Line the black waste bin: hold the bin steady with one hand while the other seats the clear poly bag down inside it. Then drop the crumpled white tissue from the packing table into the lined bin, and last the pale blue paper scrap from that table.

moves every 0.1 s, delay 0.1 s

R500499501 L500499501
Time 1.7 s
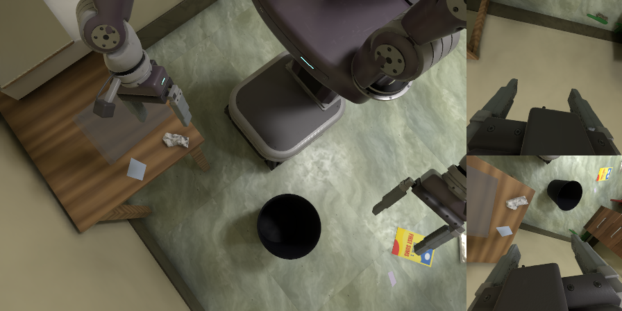C579 R462650297521592466595473483094e486554359 L581651241447561441569491428094e598552293

R499497500499497502500 L492501506501505499500
R497494499498493504500 L479505513503512498500
R494491498497488507500 L466508520505520496500
R493489496496484509500 L458510524505526494500
R493488496496483510500 L457511526504530493500
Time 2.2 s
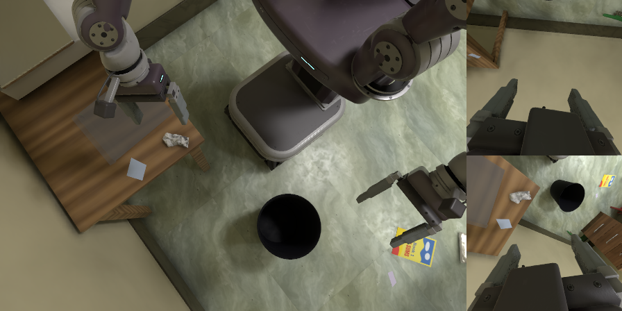C579 R461648297518592466597478493094e486553359 L572653245440565454556493417094e595552292

R492487496496482510500 L459511527503531493500
R492487495496482510500 L462510526502531493500
R493487495496482510500 L464509524501531493500
R493487496497482511500 L466508523500531493500
R492487496497482511481 L468508522498531493460
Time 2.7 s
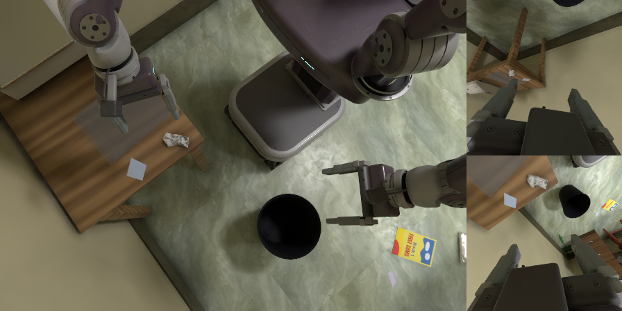C579 R457642294512593464596498527094e488552360 L551660258435576494502493400094e584552285

R492487496497483511500 L469508522497531494460
R493487496498483511500 L470509521496531494460
R493487496498482511500 L470509520495531494484
R492487496498482511500 L471508519494531495500
R492486496498483511500 L471508518494531495500
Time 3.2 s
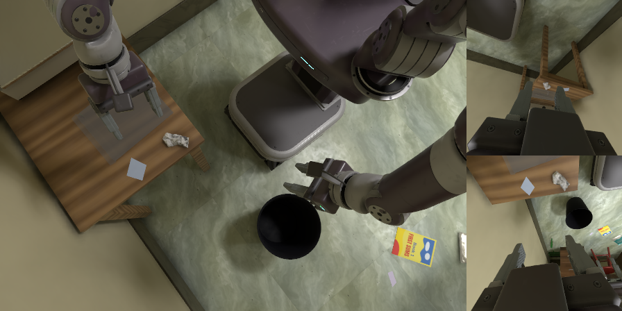C579 R452634291504593463577521560075e489551361 L532666269454585525441491419042e567553281

R492486495498483511500 L471508518493531496500
R492487495499482511500 L470508518492530497500
R493487496499482511500 L469509517491530497500
R493487496499483511500 L468509517490530498500
R492486495500483512500 L466509517490530499500
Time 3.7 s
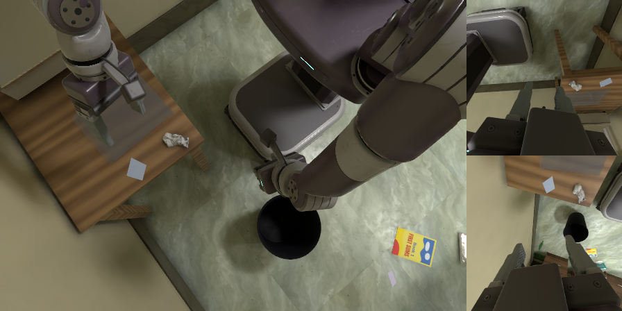C579 R448627288497592461547536580075e490550361 L515671278478592531407490466042e549556284

R493486495500483512500 L464509517489530500500
R493486495500483512500 L463510517489529501500
R492486496500483512500 L460510517488529502500
R493487496501483512500 L458511518488529503500
R493486495501483512500 L455511519487529504500
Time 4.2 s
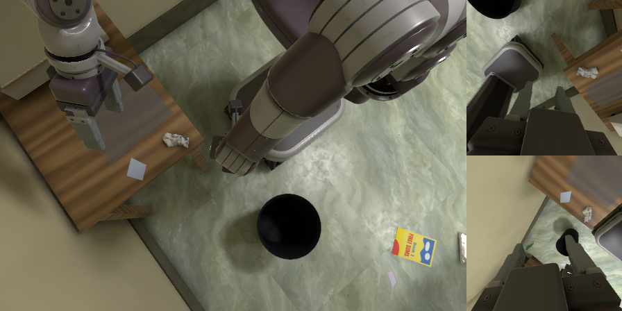C579 R443620285489590459510542590075e491549361 L494676287493598519403489522042e531561293

R493486495501483512500 L452512520487529506500
R492486495502483513500 L449512520487528507500
R492486495502484513500 L446513521488527508500
R492486495502484513500 L444513523489527510500
R493486495502484513500 L442513524491526512500
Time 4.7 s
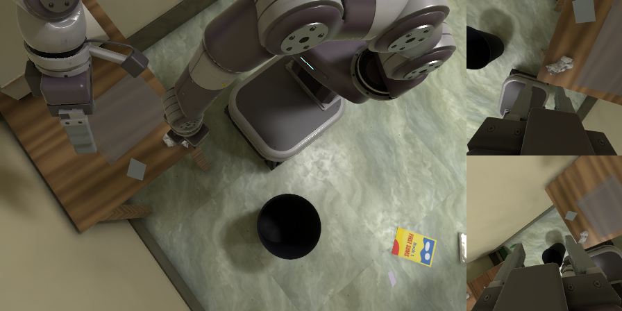C579 R439613282481588457471537588075e491549361 L467684298488599500429492570042e515570307

R493486494503484513500 L442512525493524513500
R493486494503484513500 L443512526494523514500
R493486494503484513500 L442513525494522515500
R493485495504484513500 L442514524494521515500
R493485495504484513500 L443518523493521516500
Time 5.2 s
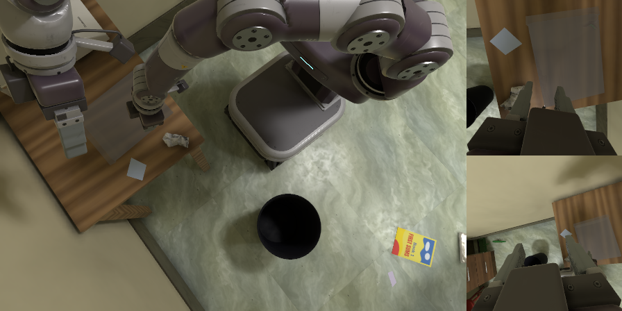C579 R434606278473585455438521576075e491550360 L435691311465594497468491594042e505586316

R493486494504485514500 L445522521492520517500
R494487495504487512500 L455524516493516514500
R496490496503490509500 L470524508495511511500
R498493497502494506500 L484516503497506508500
L495506501
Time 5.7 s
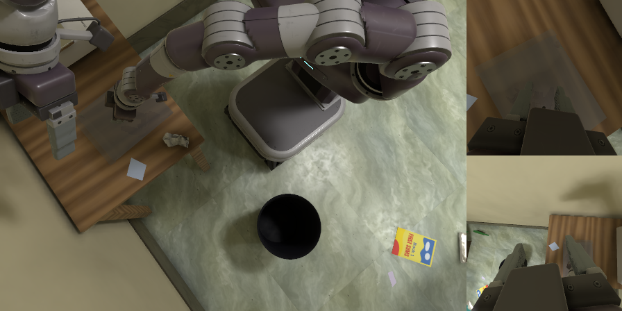C579 R431600276467582454420501560075e491550359 L412703319445583499497499600042e498610321

hold
R501499501 L501499500
hold
hold
hold
R502498500 L501498500
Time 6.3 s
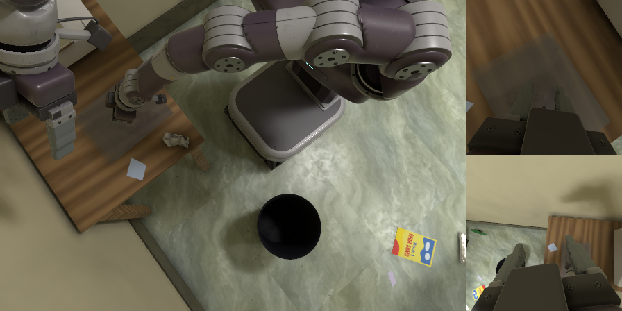C579 R430600276466582454419500559075e491550359 L411704319443582499498500600042e498613321

hold
hold
R502499500
L501500500
L501503500
L501504500
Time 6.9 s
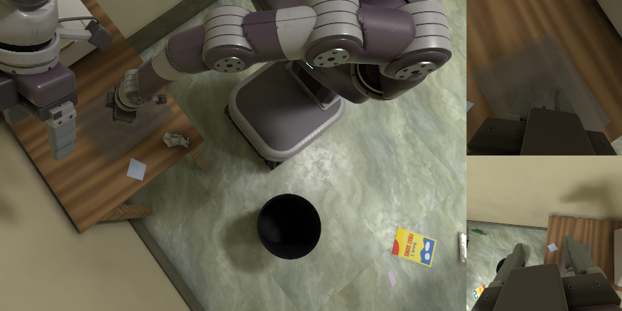C579 R431599276466582454419500559075e491550359 L411704319443582499498500600042e498613321

L501505500
L501504500
L501504500
L501505500
L501505500
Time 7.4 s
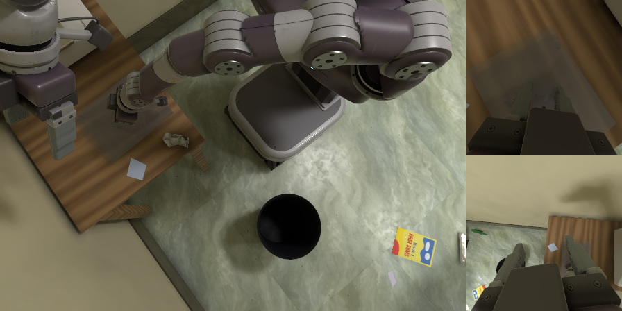C579 R431599276466582454419500559075e491550359 L411707319443582499498500600042e498615321

L501499500
hold
hold
hold
hold
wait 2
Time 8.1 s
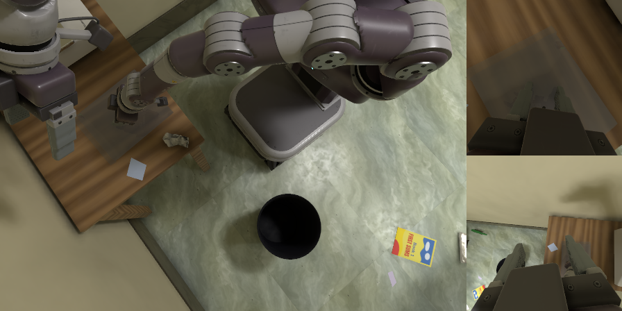C579 R431599276466582454419500559075e491550359 L411707319442582499498500600042e498616321

L501501501
L501502501
hold
L502502500500500500490
L502502500500500499490
L503502500500500499490
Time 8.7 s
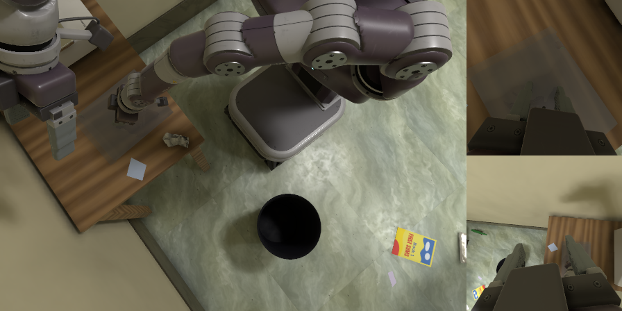C579 R431599276466582454419500559075e491550359 L411707319442581499498500600032e498616321

L503502500500500500490
L503502501500500500490
L503502501500500499490
L503502500500500499490
L502502500500500500493
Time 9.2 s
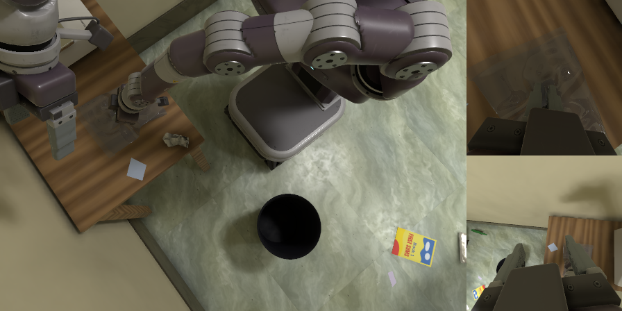C579 R431599276466582454419500559075e491550359 L412707319442582499498500600013e498616321

L502502501500500500493
hold
hold
hold
hold
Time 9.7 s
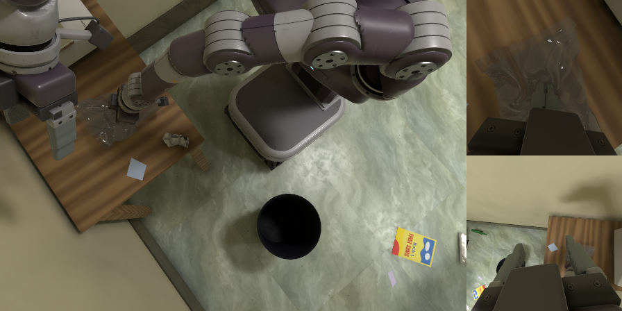C579 R431599276466582454419500559075e491550359 L412707319442581499498500600005e498616321

L502503500500500499490
hold
hold
hold
hold
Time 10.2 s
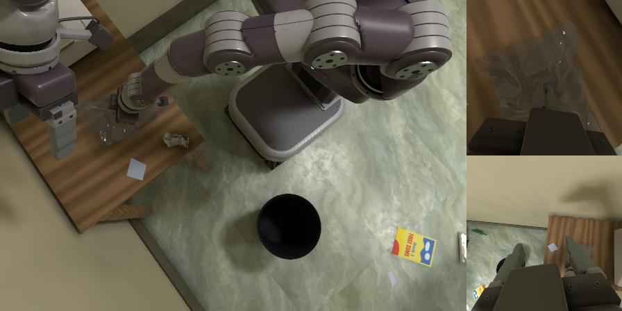C579 R431599276466582454419500559075e491550359 L412707319442582499498500600004e498616321

hold
hold
hold
hold
hold
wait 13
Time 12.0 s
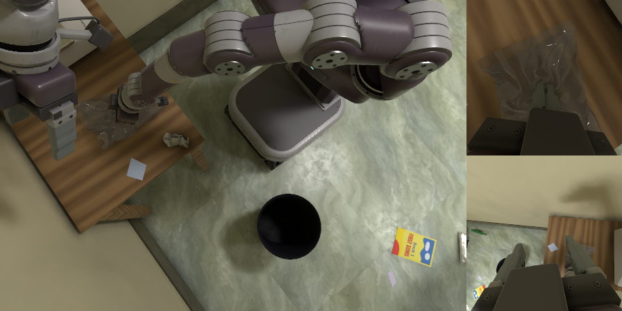C579 R431599276466582454419500559075e491550359 L412707319442582499498500600004e498616321

hold
hold
hold
hold
hold
hold
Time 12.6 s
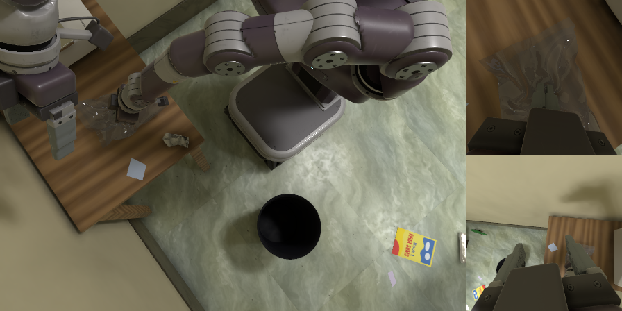C579 R431599276466582454419500559075e491550359 L412707319442582499498500600004e498616321

hold
hold
hold
hold
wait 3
L502488500
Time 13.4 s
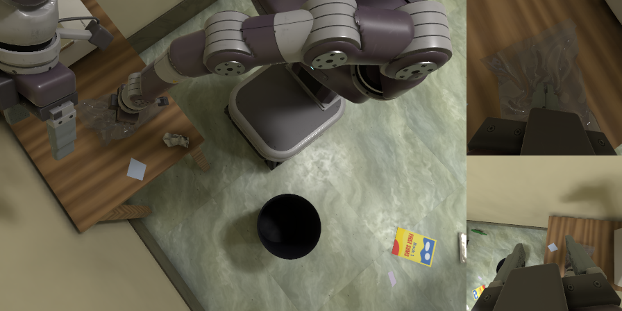C579 R431599276466582454419500559075e491550359 L412707319442582499498500600004e498616321

L503473499
L507457496
L514451491500499499500
L524454484500497497500
L534463477500495496500
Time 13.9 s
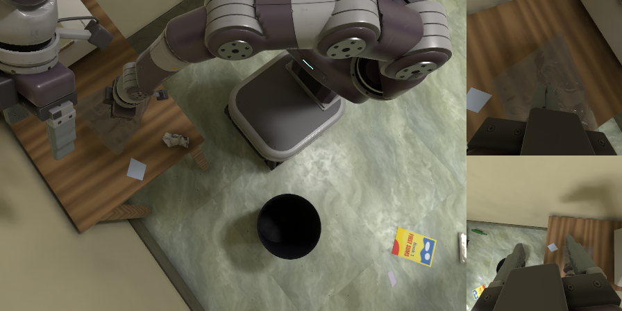C579 R431599276466582454419500559075e491550359 L416690316443582498497500600004e500599320

L542474472500494496500
L546484469500493496500
L548490467500493496500
R503501500 L549494466500492496500
R510508497500498500500 L549496466500491496500
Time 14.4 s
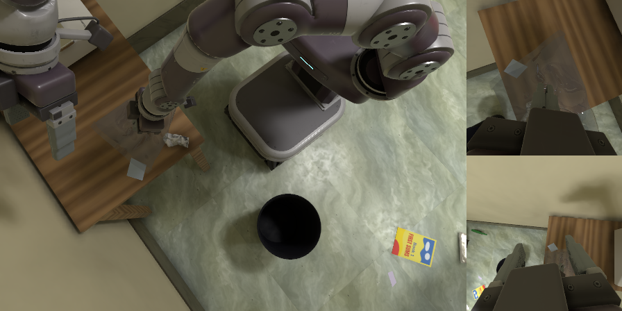C579 R431599276466582454419500559075e491550359 L440680301449585492485500599004e510578314

R519518493500496500500 L549497465501491496500
R528527488500494500500 L549497465501490496500
R535534486500493500500 L549497465501489497500
R537536486500492500500 L549497465500489497500
R537536486500492500500 L549497465500488497500
